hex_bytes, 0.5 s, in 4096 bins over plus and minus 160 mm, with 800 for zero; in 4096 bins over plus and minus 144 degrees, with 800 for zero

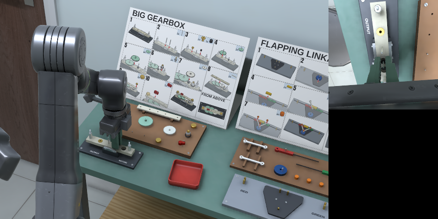R -118 1142 1181, 0 100 0, 39 -1 92, 9. Base. Camera 1195, 1 65 76, 100 -2 0

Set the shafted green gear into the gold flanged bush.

80580D739800800800C93800800800
